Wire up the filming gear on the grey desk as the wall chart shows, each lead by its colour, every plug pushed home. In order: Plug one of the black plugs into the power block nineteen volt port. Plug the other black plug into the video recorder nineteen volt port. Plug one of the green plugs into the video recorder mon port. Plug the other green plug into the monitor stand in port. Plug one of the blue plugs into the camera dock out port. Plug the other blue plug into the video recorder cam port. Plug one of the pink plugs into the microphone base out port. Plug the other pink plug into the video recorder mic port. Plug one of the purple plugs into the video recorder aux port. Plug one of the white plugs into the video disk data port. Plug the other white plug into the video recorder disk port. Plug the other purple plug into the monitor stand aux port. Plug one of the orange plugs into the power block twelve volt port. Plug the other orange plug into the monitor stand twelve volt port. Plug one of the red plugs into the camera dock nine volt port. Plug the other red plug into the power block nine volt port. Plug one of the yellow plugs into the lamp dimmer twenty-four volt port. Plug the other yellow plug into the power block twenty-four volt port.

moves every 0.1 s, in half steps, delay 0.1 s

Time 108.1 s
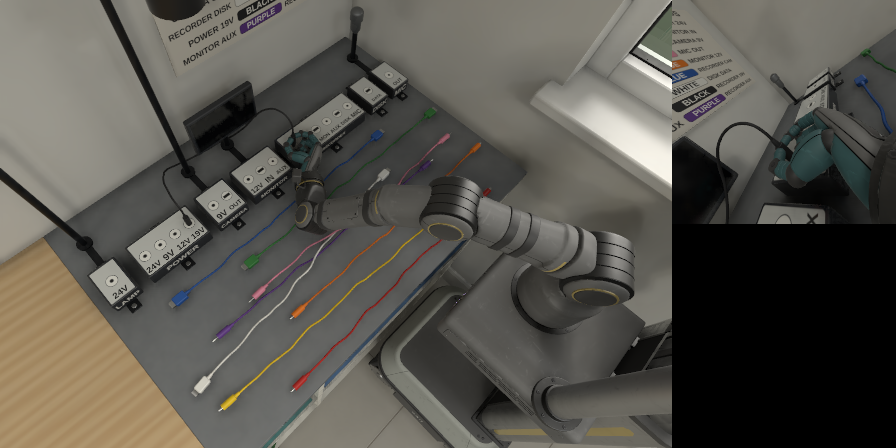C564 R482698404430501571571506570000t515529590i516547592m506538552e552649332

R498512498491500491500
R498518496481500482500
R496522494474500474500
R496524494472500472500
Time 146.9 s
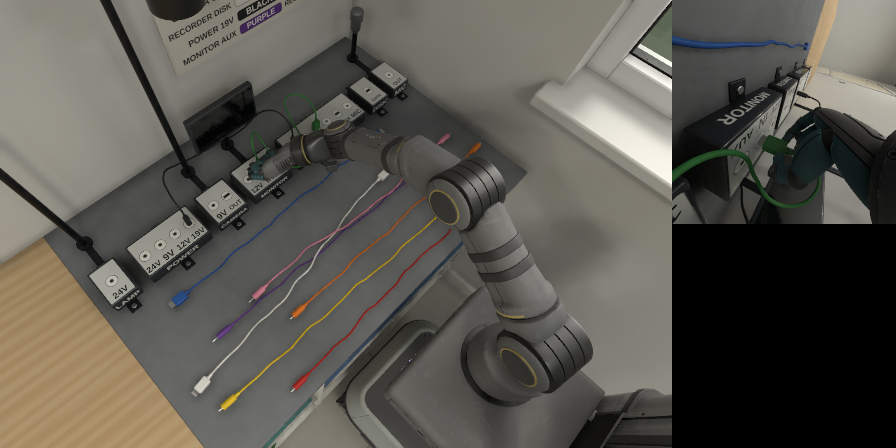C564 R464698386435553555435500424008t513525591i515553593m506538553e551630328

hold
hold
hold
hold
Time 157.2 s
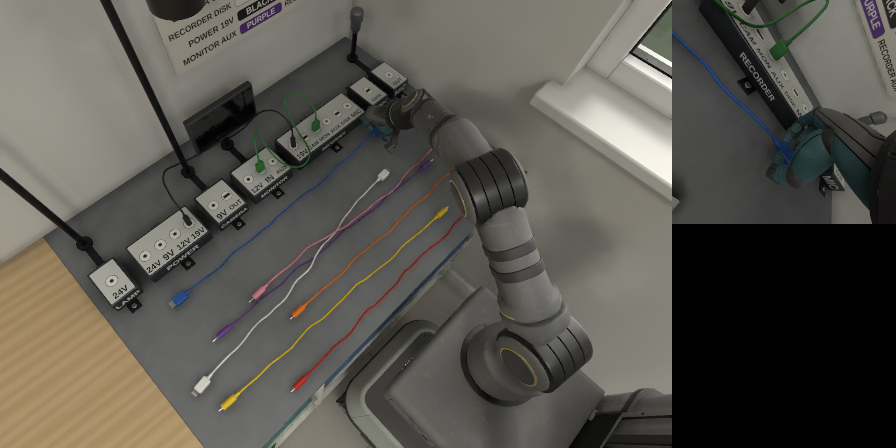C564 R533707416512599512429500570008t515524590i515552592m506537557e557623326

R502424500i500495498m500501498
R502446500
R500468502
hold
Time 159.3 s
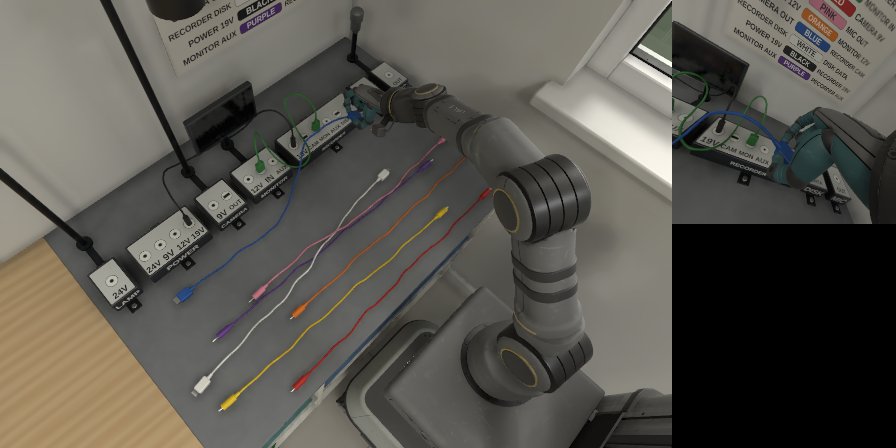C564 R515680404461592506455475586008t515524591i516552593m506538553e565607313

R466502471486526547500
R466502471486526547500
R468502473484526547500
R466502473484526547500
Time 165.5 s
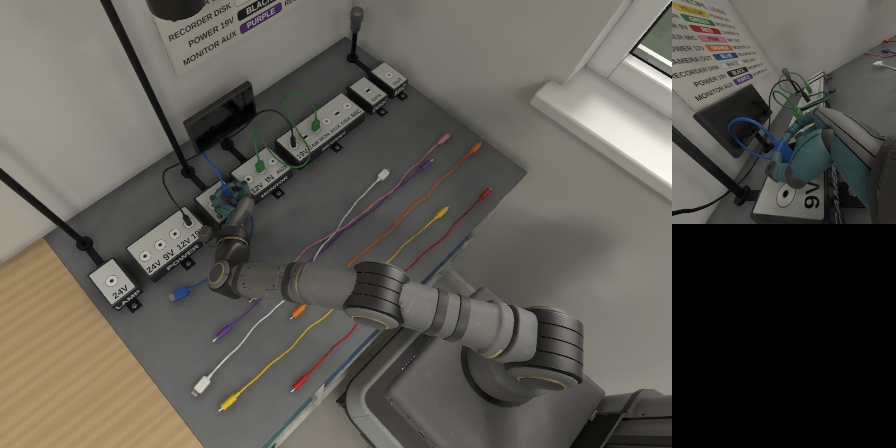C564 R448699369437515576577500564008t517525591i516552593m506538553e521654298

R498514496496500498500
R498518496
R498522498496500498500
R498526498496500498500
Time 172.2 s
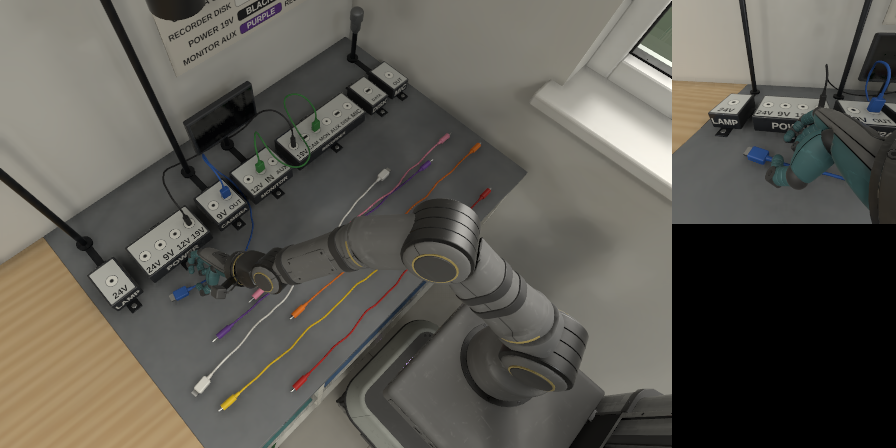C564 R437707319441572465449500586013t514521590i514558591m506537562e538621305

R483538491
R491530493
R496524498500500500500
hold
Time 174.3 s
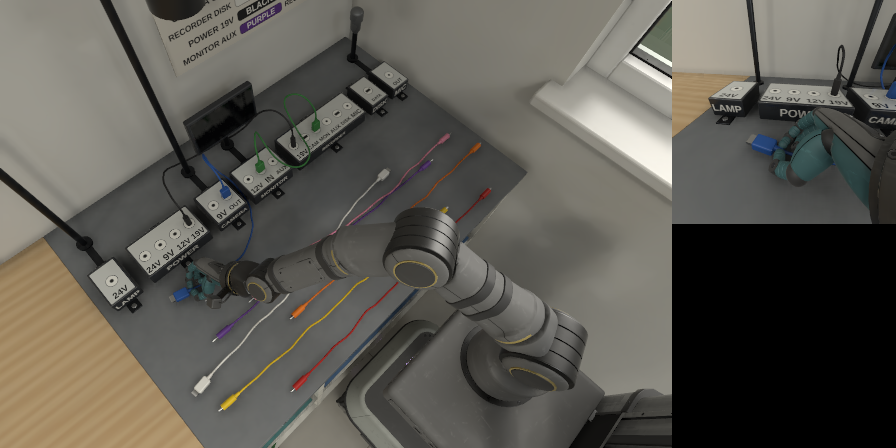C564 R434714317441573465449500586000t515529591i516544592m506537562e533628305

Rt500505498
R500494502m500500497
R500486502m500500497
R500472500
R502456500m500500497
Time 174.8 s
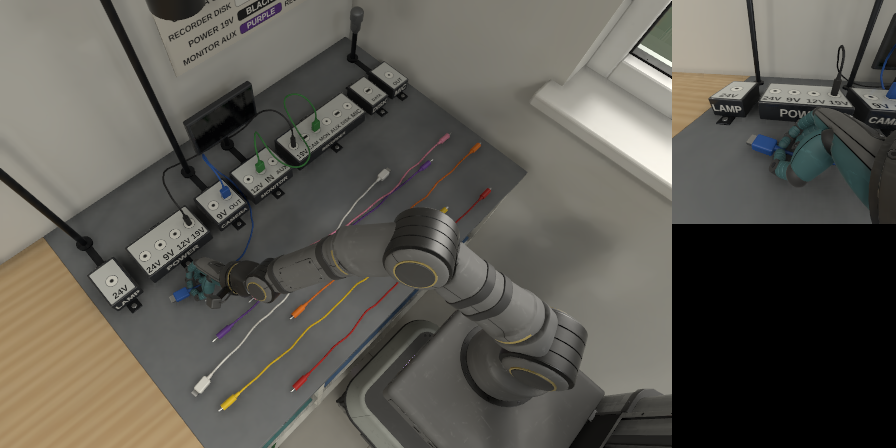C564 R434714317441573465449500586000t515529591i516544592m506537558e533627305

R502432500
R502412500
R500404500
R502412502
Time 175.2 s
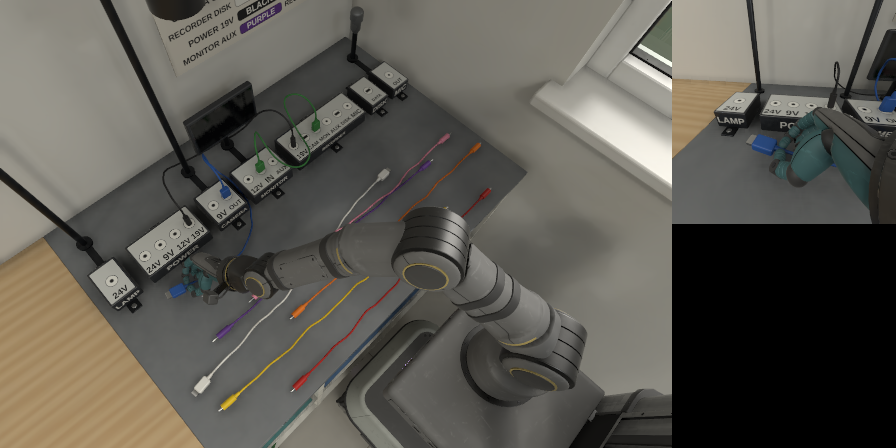C564 R434706317441573465449500586000t514529591i516544592m506537555e536622303

R502434500
R502456502
hold
hold
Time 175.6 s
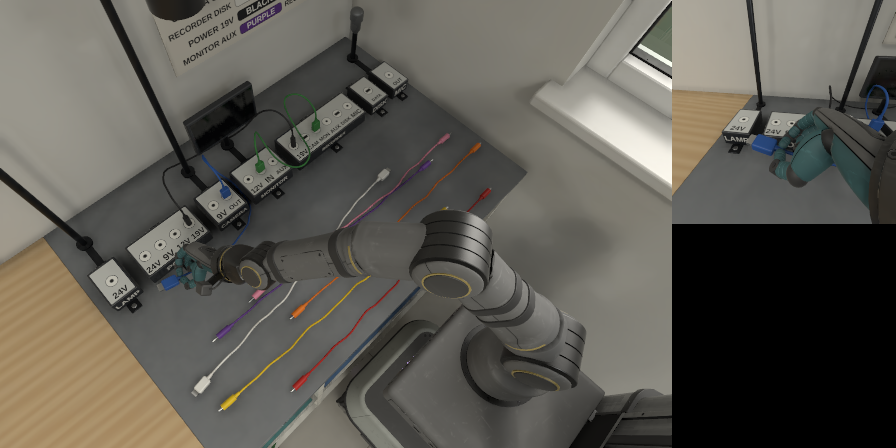C564 R434694317441573465449500586000t514529591i516544592m506537555e539616299

hold
hold
hold
R505482508502500500500t501510495i502491494
R513466519504498500500t503518489i504484488
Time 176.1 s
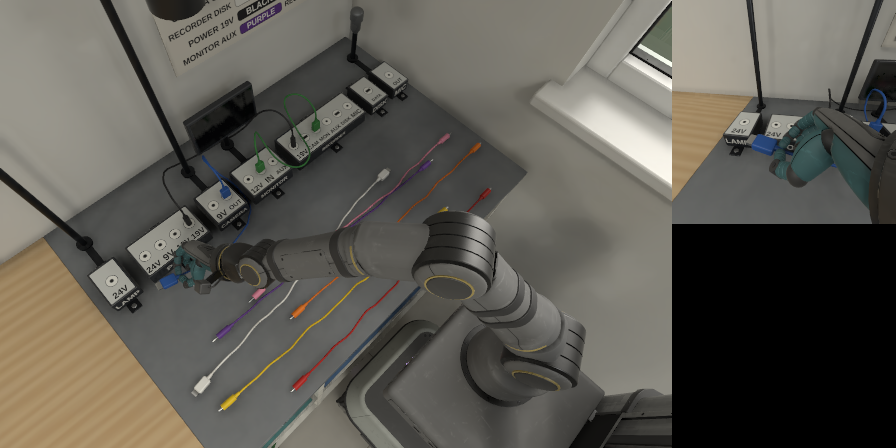C564 R434693317441573465449500586000t514529591i516544592m506537555e539616298

R523444534514494501500t504523484i505479482m500501499
R534432549524490504500
R543430562536488505500t503521487i505481485m500501498
R551436570544484505500t503517490i504484488m500500498
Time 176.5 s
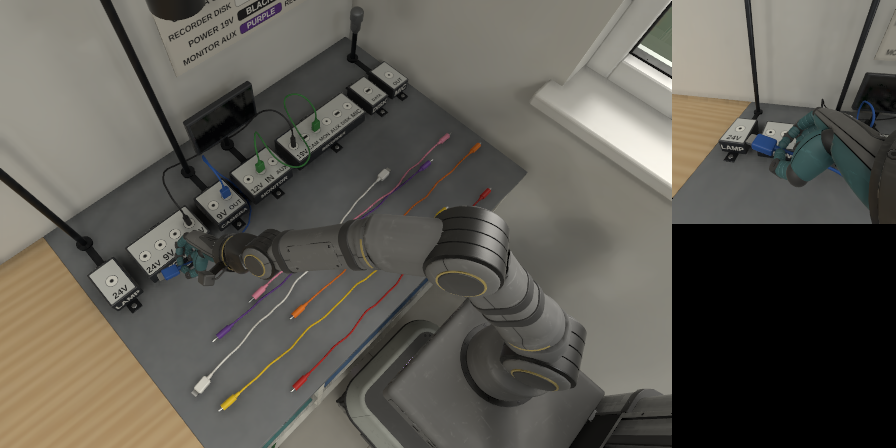C564 R437687321441574468447495585000t515530591i516544592m506538554e543612299

R552452572548482504500t502513492i503488491m500500498
R550464572550482504500
R547478566552482502500t502513493
R543484562552482502500
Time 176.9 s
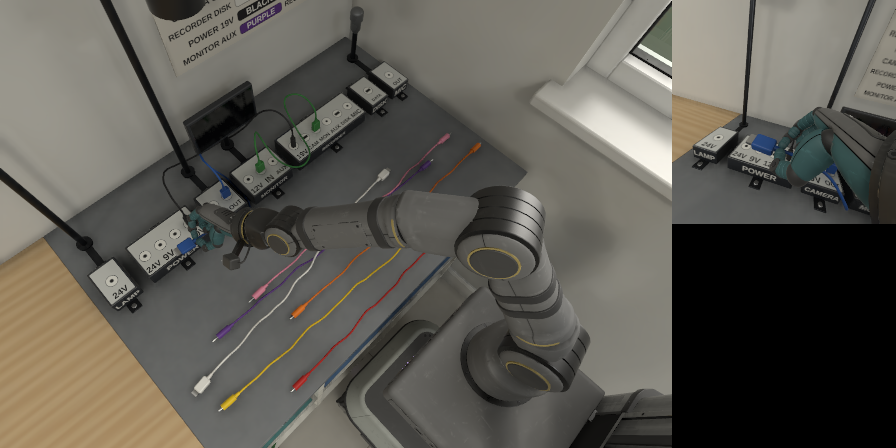C564 R444679332442579481441475576000t515530591i516544593m506538552e552608303

R540490555552482500500
R538494553550482498500
R536498551550482496500
R534498549551480494500
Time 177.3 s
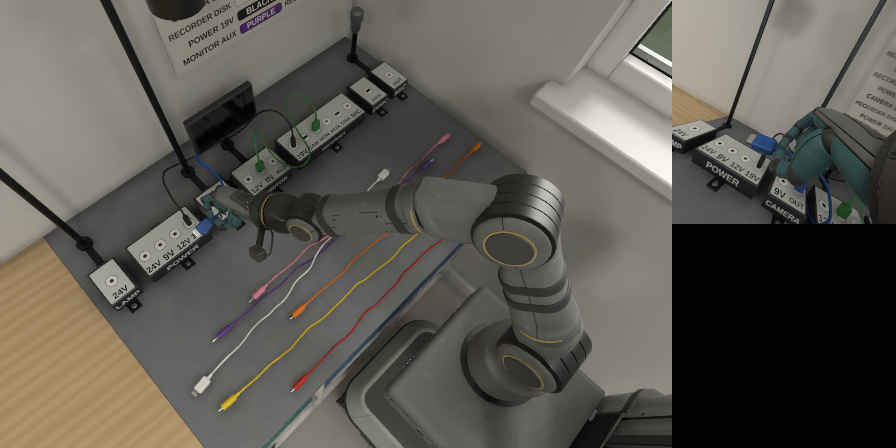C564 R450677341443582498434456561000t515530591i516544593m506538552e556606306

R534500547551480492500
R533498545551480490500
R533498545551480490500
R531500545549480488500
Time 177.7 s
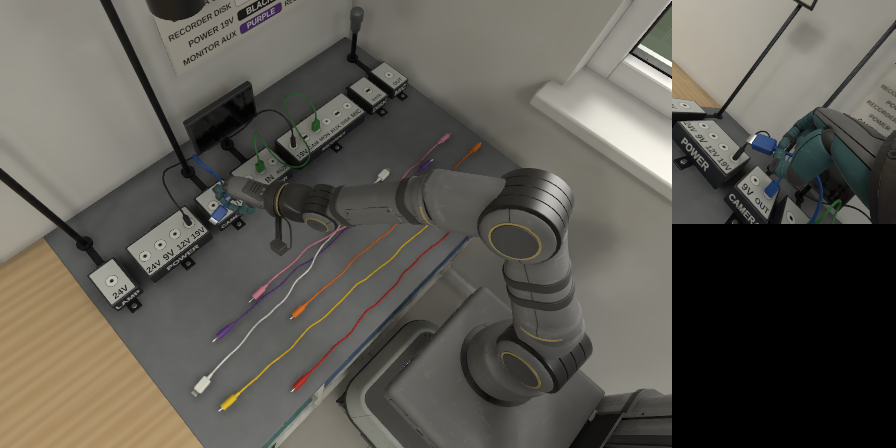C564 R456677348445583514427445540000t515530591i516544593m506538552e558606307

R531500543549480488500
R531500545547480486500
R531500545547478484500
R533500545546476482500
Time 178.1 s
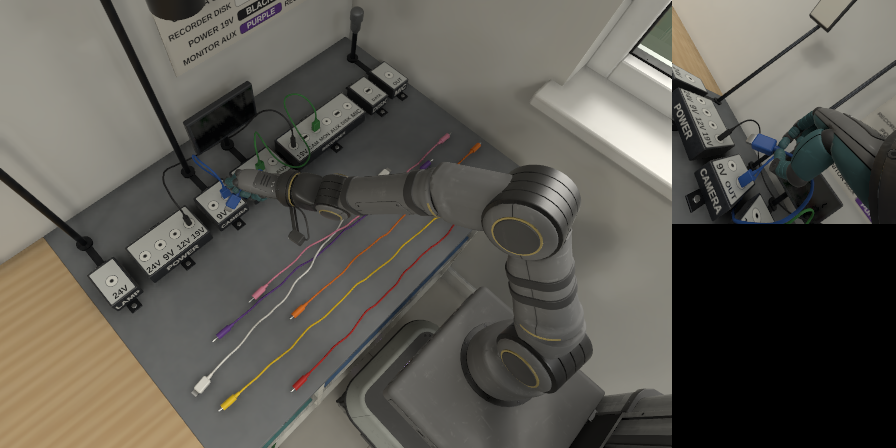C564 R461677355449580530420442518000t515530591i516544593m506538552e560606308

R532500547546476482500
R534500547544474479500
R534498549544474479500
R536498551542472479500
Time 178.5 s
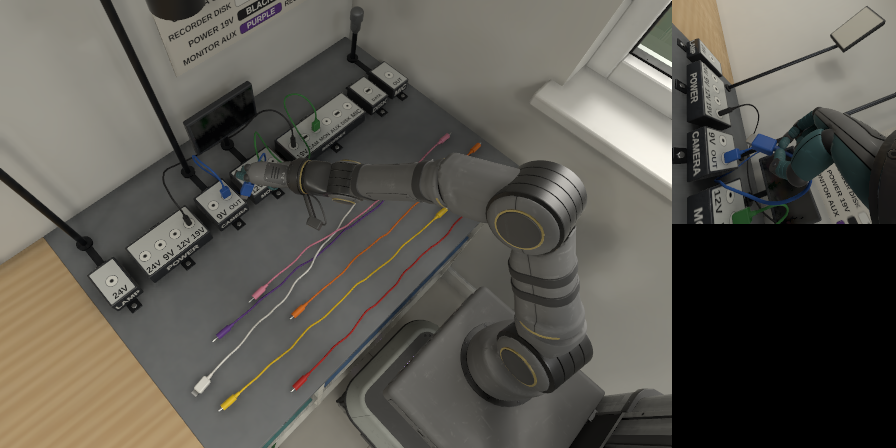C564 R465677362452577542414449494000t515530591i516544593m506538552e562606310

R538500555540472477500
R540500557538470477500
R541500561538468477500
R545500568536466477500
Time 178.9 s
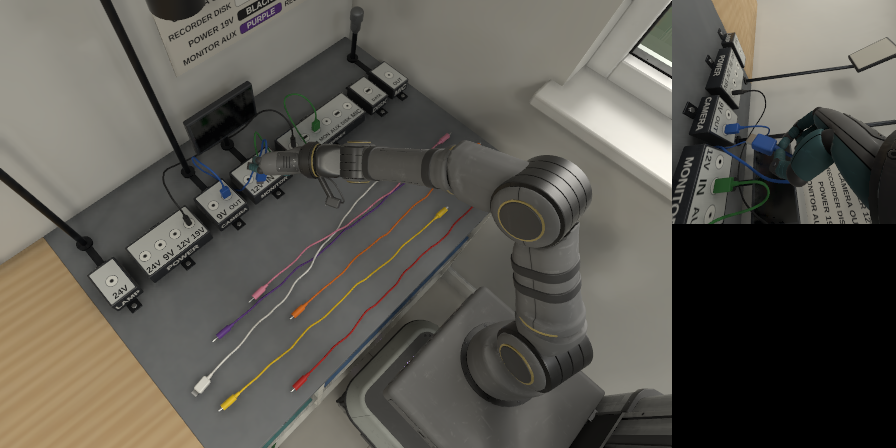C564 R471677370454572551411463472000t515530591i516544593m506538552e564607313

R550498576534464477500
R557500587532464474500t502515492i503487490
R568502600530464474500t502517490i503485488
R573508614528464476500t503519488i504483486
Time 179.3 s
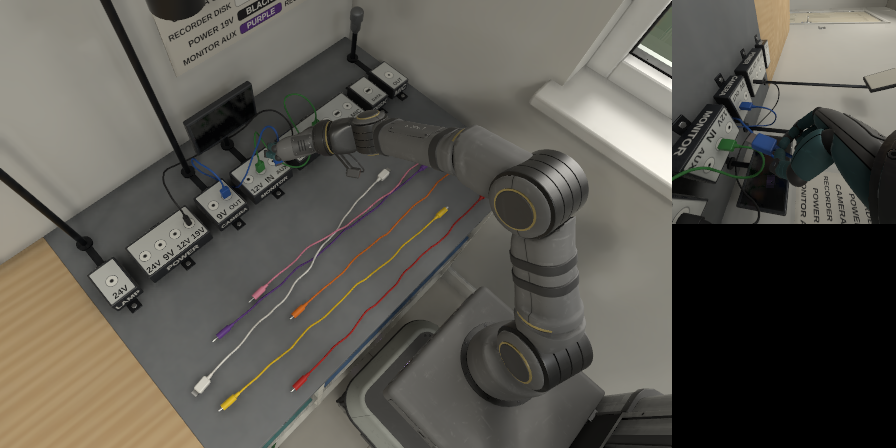C564 R478676381452568556415481451000t515530591i516543593m506538552e565609317

R571522622522470480500t503521486i505481484
R561540621515480487500t504523484i505480482
R536558601509488493500t504525481i506478479
R512566577
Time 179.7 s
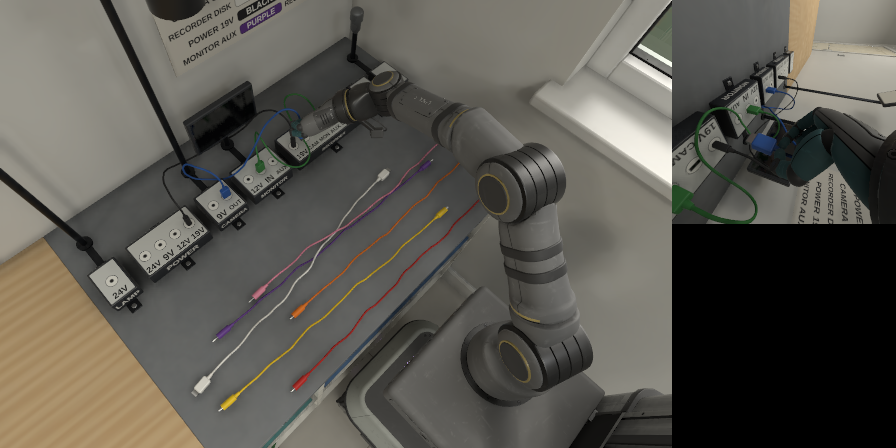C564 R488678398451566556423497436000t514530591i516544593m506538552e564618326

R494562550
R488550529
R489532515500502500500t504523483i506479481
Rt503520487i504482485
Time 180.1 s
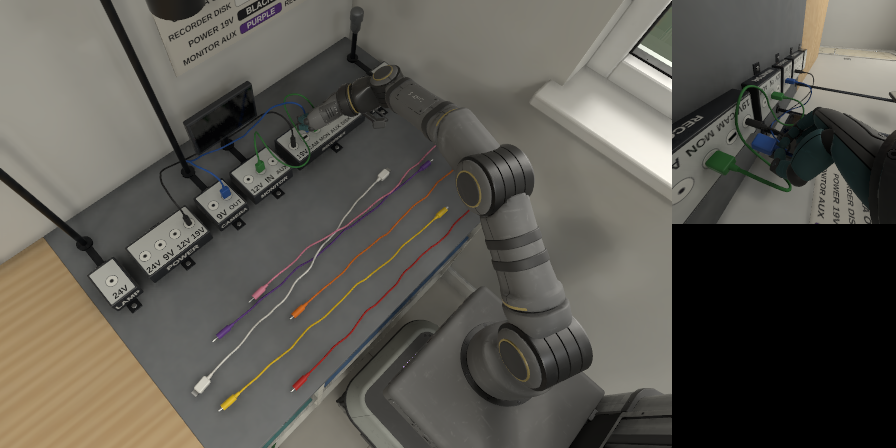C564 R490688408450566556425499434000t514531592i516544593m506538552e562629334

Rt502516490i503485488m500501499
Rt502513492i503487491
hold
Rm500499501
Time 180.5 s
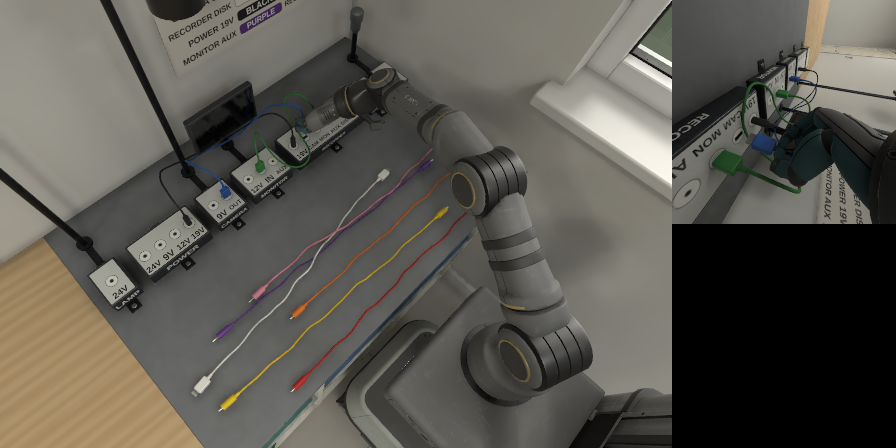C564 R489690409450566556425499434000t514530592i516544593m506539551e561631334

hold
hold
hold
R502506502508500507500
R502514502513500511500
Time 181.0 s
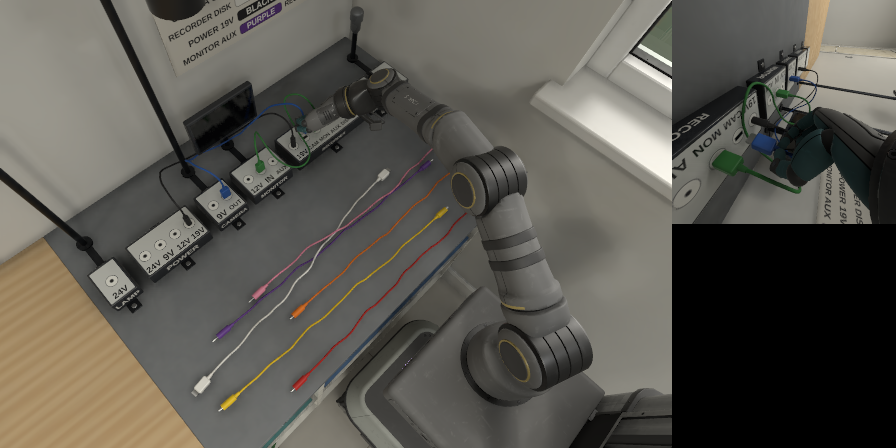C564 R489690409450566556425499434000t514530591i516544593m506538552e561631334

R502520502513500511500
R498522502
R496518502
R494512500502500502500
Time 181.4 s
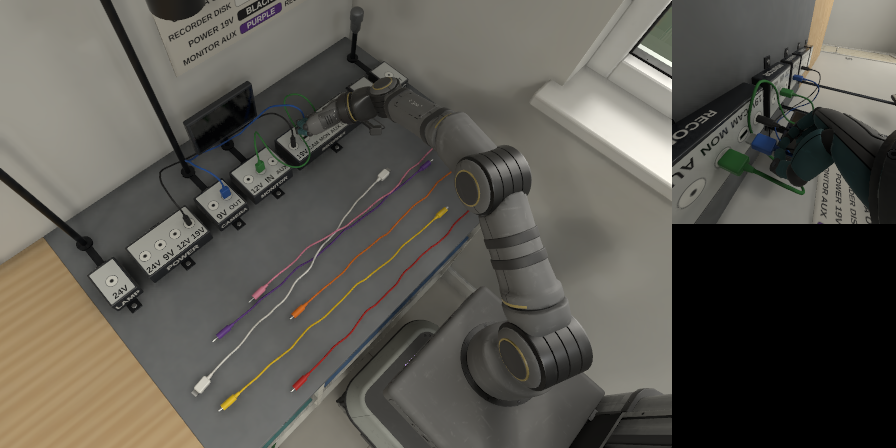C564 R489692410448560560425500434000t514530591i516544593m506538552e562631335

R492506495
R491502491
R489500489
R487498489
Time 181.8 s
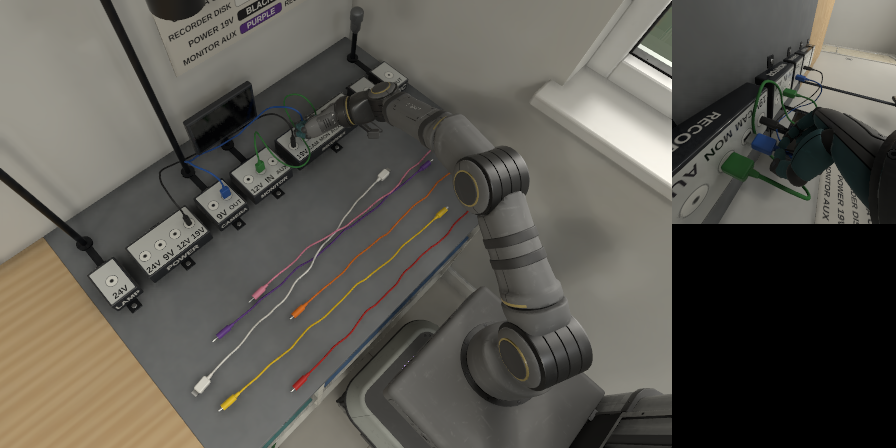C564 R488694409447560560425500434000t514530591i516544593m506538552e562632335

R489498491
hold
R502498502
R511498507
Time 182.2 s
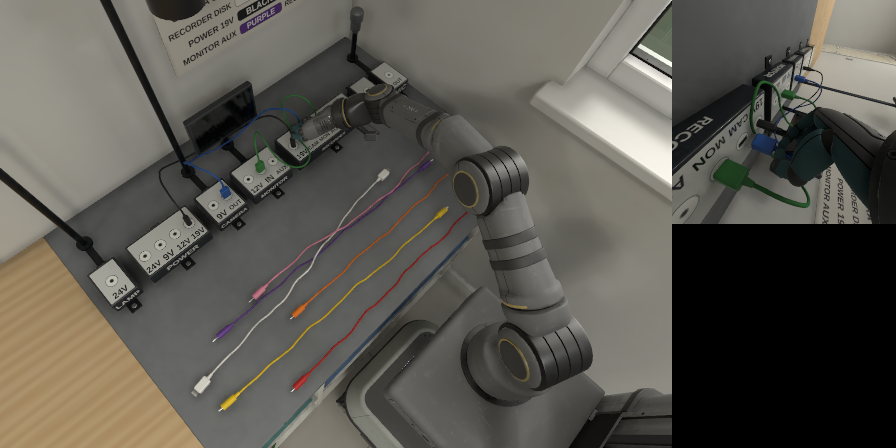C564 R486694408447559560425500434000t514530592i516544593m506538552e561631335

R517494509
R519494510
R513492507
hold
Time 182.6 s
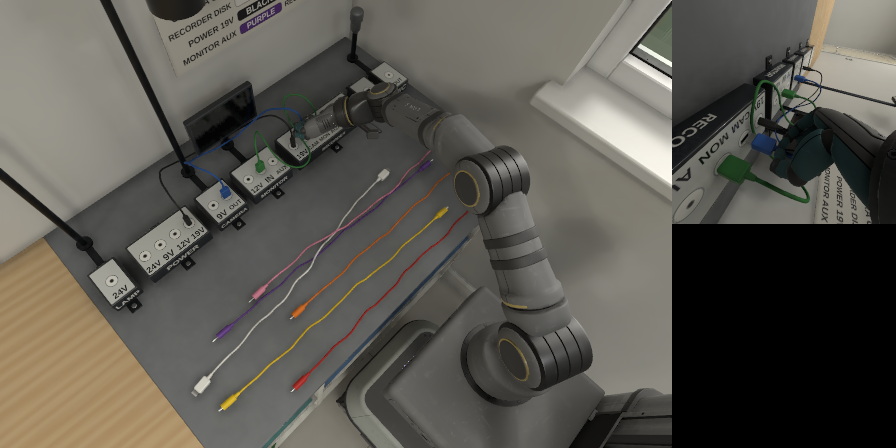C564 R488693409447559560425500434000t514530591i516544593m506538552e562631335

hold
hold
hold
R507492491502500500500
R514484479504500502500
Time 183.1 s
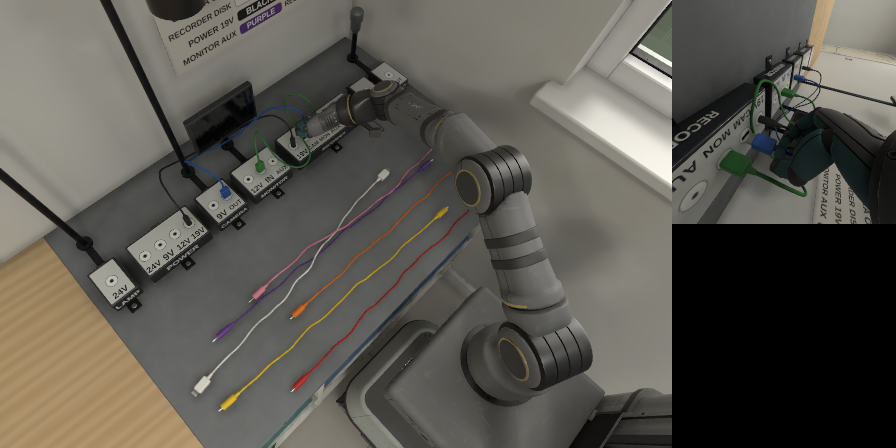C564 R489693409447560560425500434000t514530591i516544593m506538552e563631335

R519482459
R523484440
R520496423
R517506417t502515491i503486489
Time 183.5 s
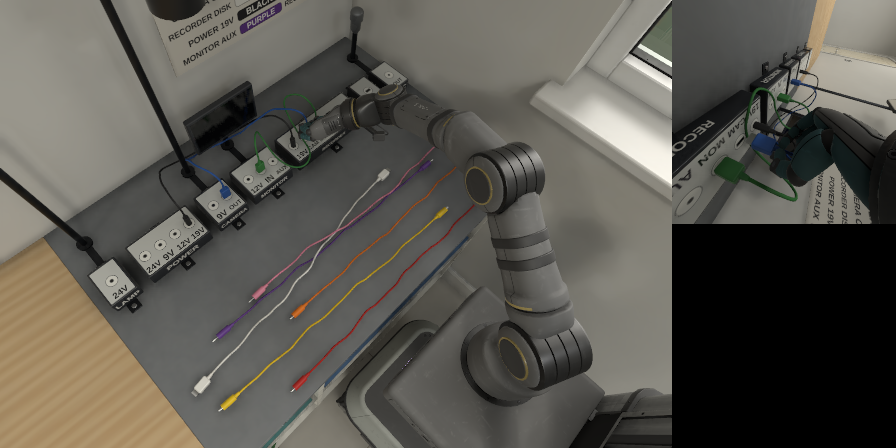C564 R491691405446558562424500434000t514530591i516544593m506538552e565625332

R510516425t502514492i503487490
R503524440t502516491i503485489
R499526462t502513492i503487490
R495526482
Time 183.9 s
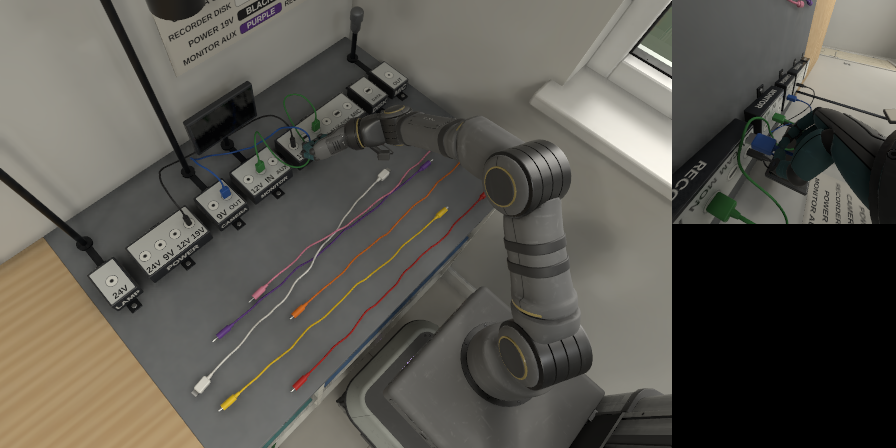C564 R493692393446558562424500435000t514530592i516544593m506538552e568618327

R492516497
R489508507
R485498513
R485492517
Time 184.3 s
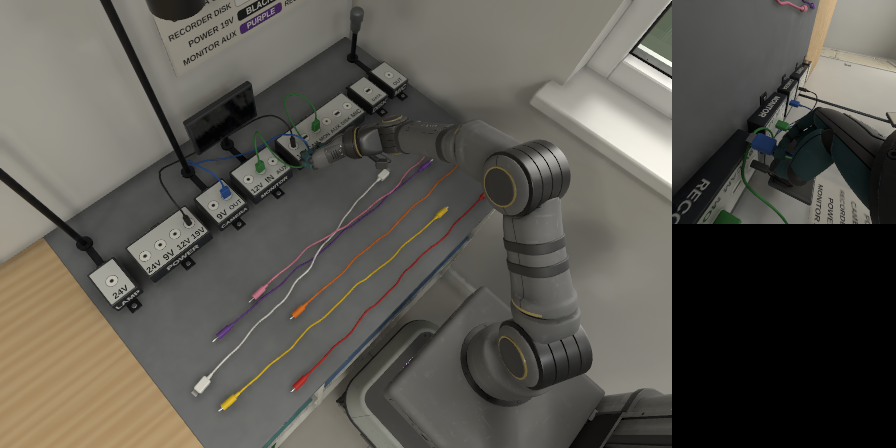C564 R492695391446558561425500434000t514530591i516544593m506538552e567618328

R485490515
R487490513
R487494511
R487496515
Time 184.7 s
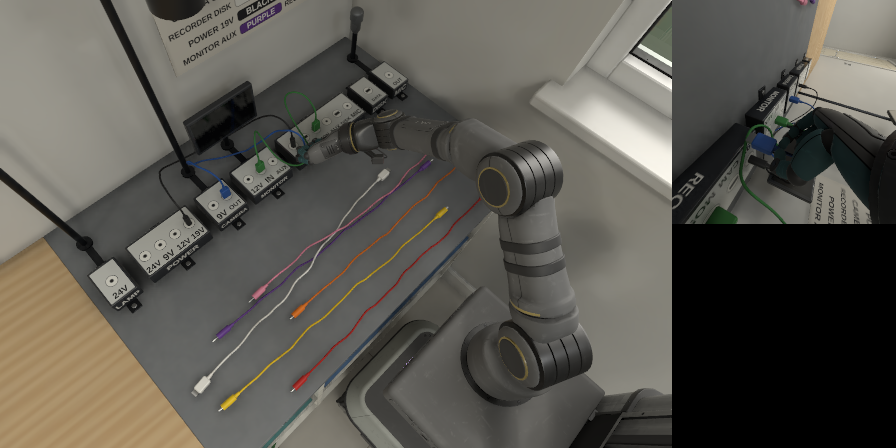C564 R489694394446558561425500434000t514530591i516544593m506538552e566620328

R482498519
R478498522
R476500522
R478498522
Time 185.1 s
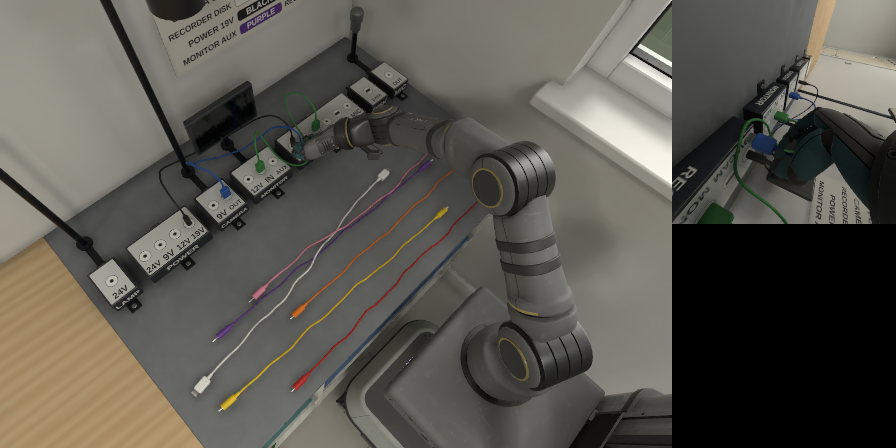C564 R487694396446558561425500434000t514530591i516544593m506538552e564622329

hold
hold
R504492504
R514486503
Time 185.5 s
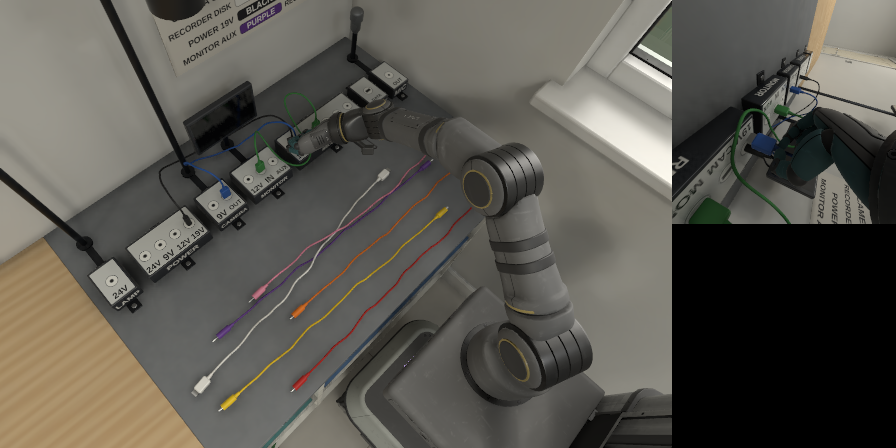C564 R484694399446558561425500434000t514530591i516544593m506538552e562624331

R525480516
R532480531
R530486547
R524492556
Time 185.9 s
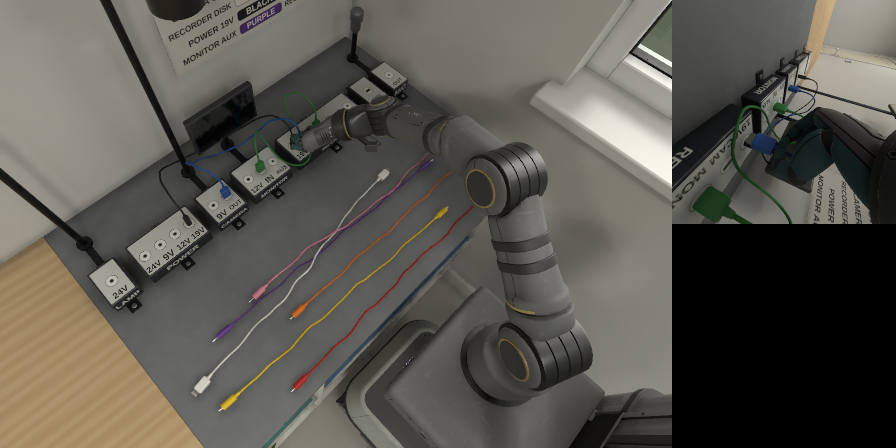C564 R487691400446558561425500434000t514530591i516544593m506538552e563624330

R512500549
R503504536
hold
hold
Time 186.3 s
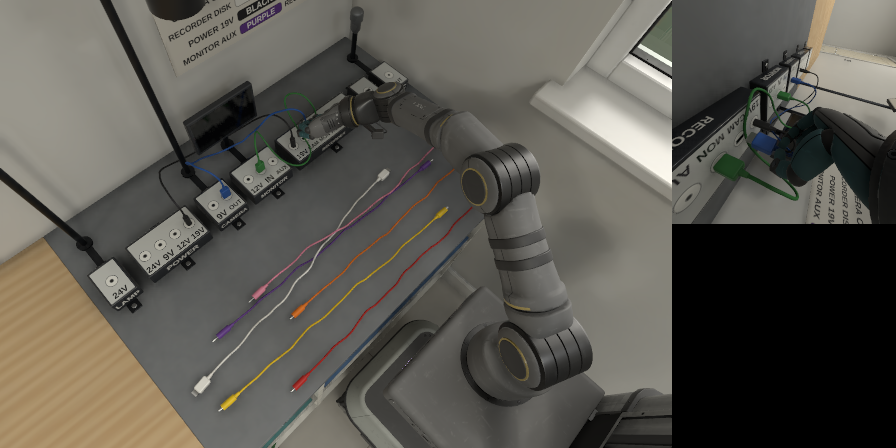C564 R490691408446558561425500434000t514530591i516544593m506538552e563628333

R500500504
hold
hold
hold
R502506504502496506500
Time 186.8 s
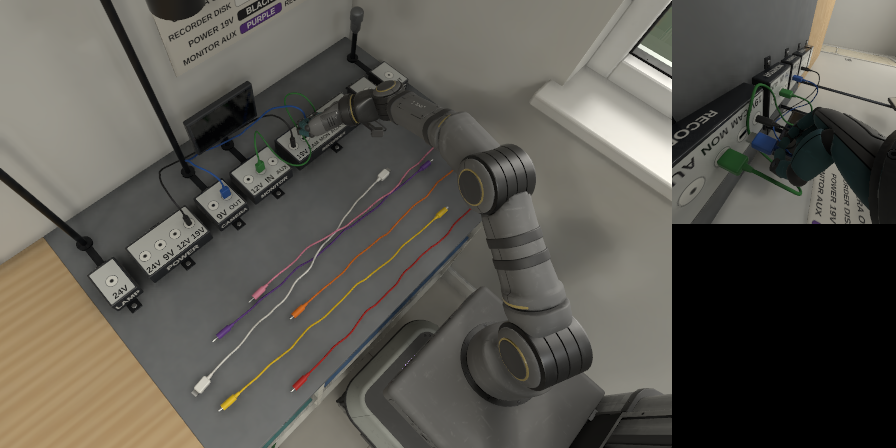C564 R490691409446558561425500434000t514530591i516544593m506538552e563630334

R501512508503492512500
R501516510501492514500
R499514508
R496508500500498506500e509514511
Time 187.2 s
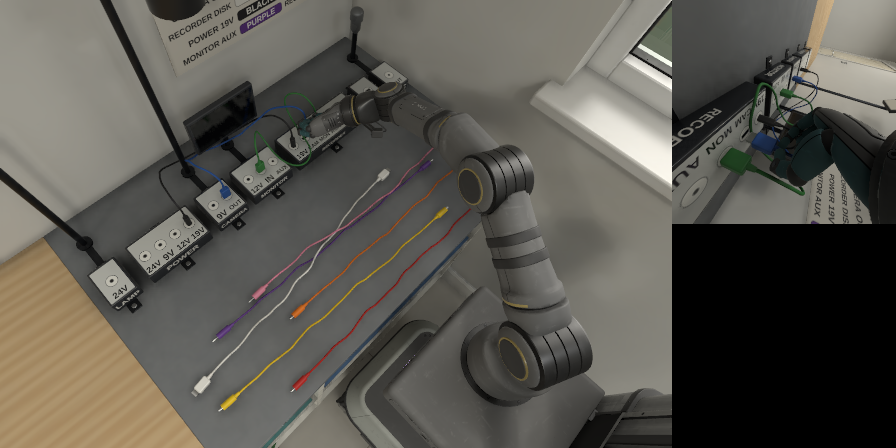C564 R489692410442555560427497432000t514530591i516544593m506538552e564632336

R489504493
R485500489
R483500487
R485498489498500502500
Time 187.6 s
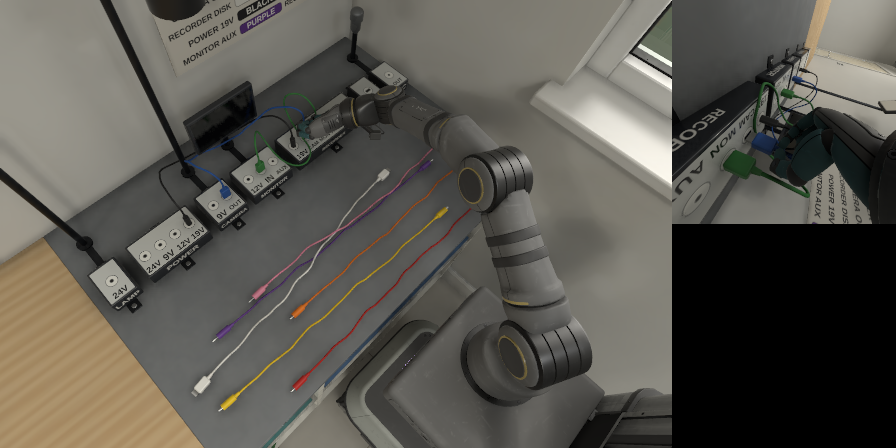C564 R488694409440554560427495432000t514530591i516544593m506538552e565634337

R491500491496500504500
R502498498491500507500
R514500505487500513500
R517500509487502513500
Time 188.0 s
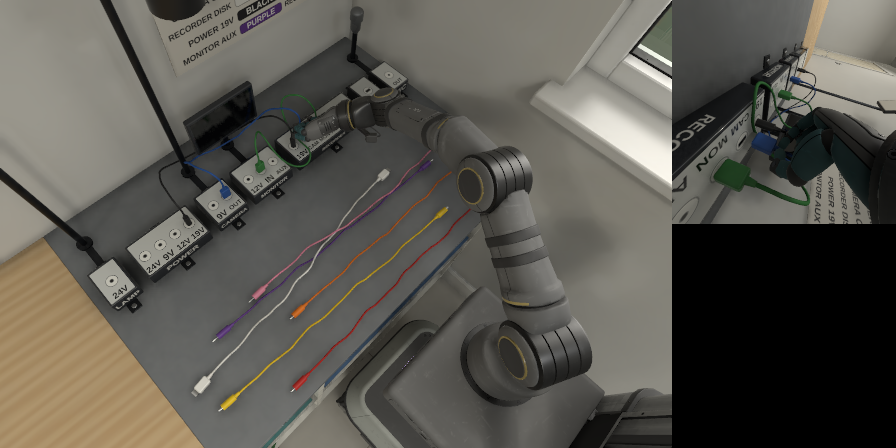C564 R486694408440554559427493432000t514530591i516544593m506538552e564634337

R517500511487502513500
R509500511
R505502510
R501502508
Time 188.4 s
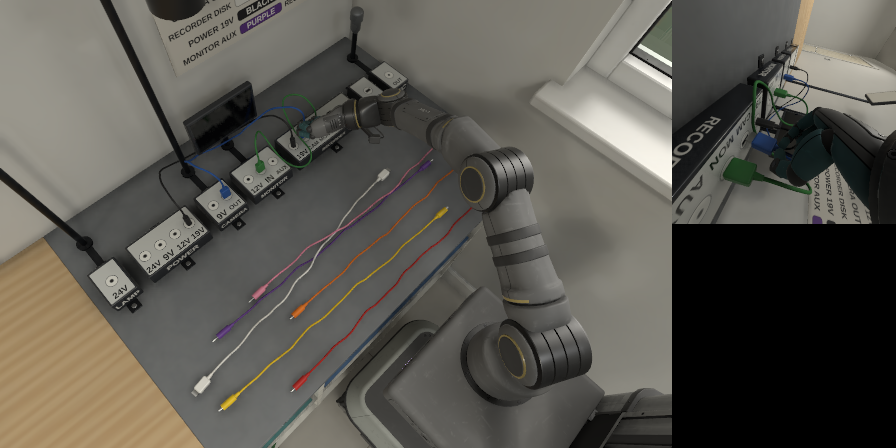C564 R489694409437554556428484433000t514530591i516544593m506538552e566636338

R500502506
R500502506
R502504506
R504504506
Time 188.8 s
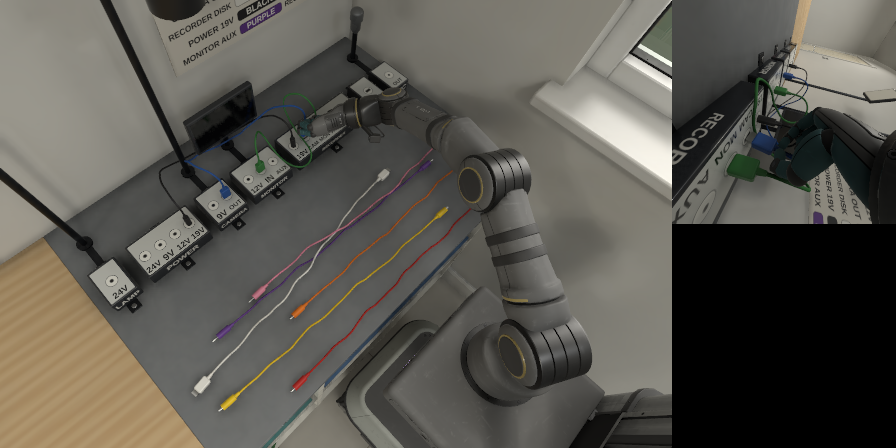C564 R489694410436554555428483433000t514530591i516544593m506538552e566638339

R506504504502500502500
R506506502506500502500t502516491i503485489
R504508498508500503500t503518489i504483487
R502510496512500499500t503520487i504481485
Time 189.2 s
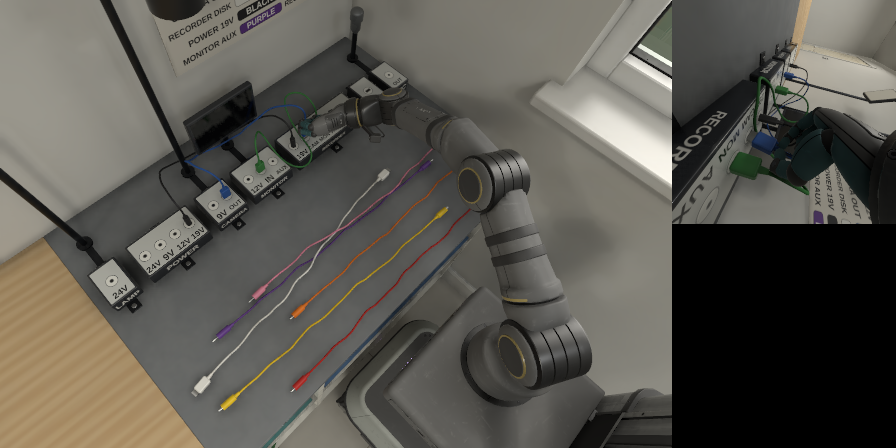C564 R489694411436553556428483433000t514530591i516544593m506538552e566638339

R500512494514500495500t504522485i505480482
R498514494517500493500t505523482i506478479
R499516492517500491500t504524481i506477478
R498514494513500493500
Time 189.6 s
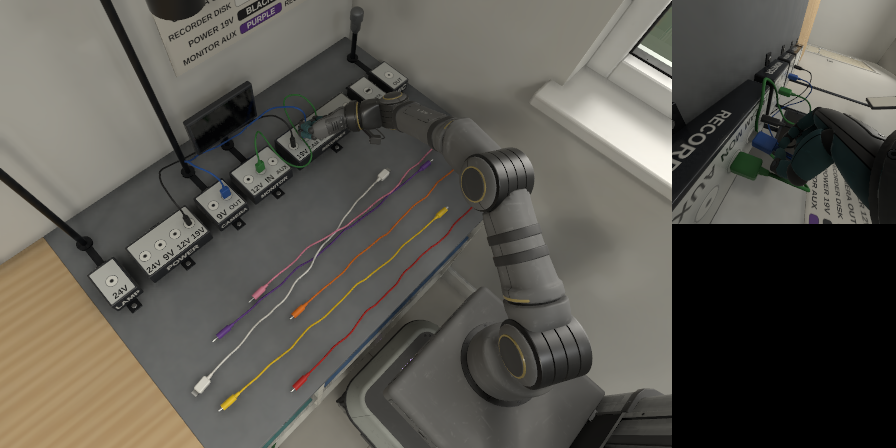C564 R489695410436549559428488432000t514531591i516544593m506538552e567636339

R500512496508500495500
hold
hold
R500510502
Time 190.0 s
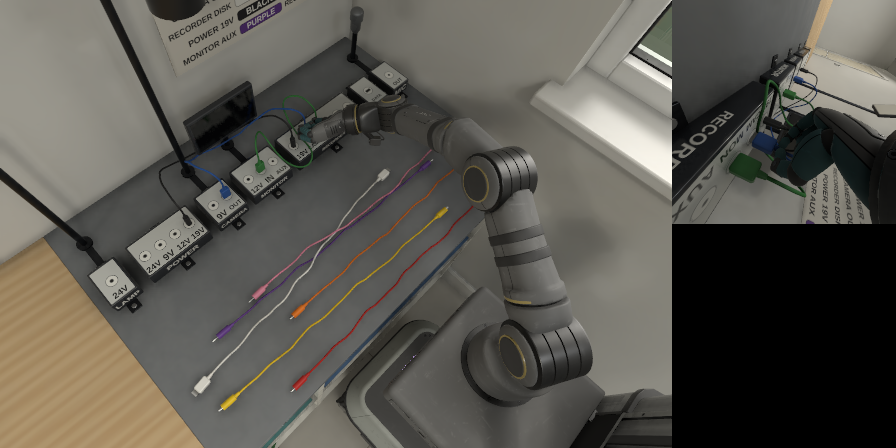C564 R489695409438547562427494431000t514531591i516544593m506538552e567635338

hold
hold
R498512504
R496514504
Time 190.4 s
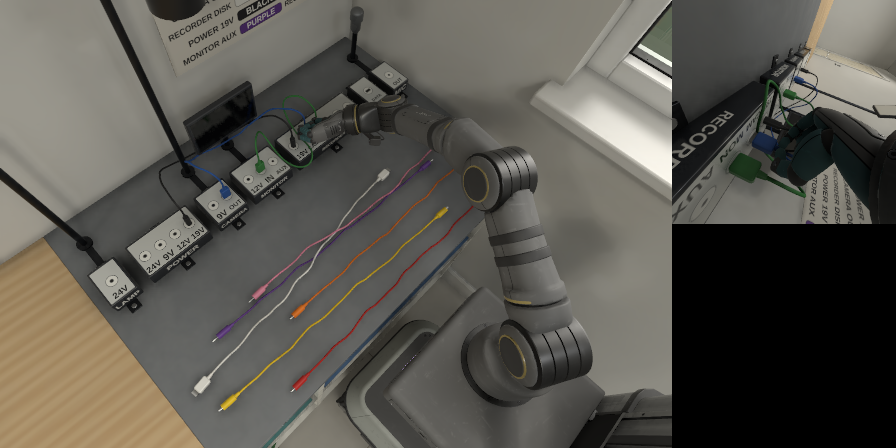C564 R489695409438547562427495431000t514531591i516544593m506538552e566635338

R498516504
R500520502
R500522502498500498500
R502524502498500496500
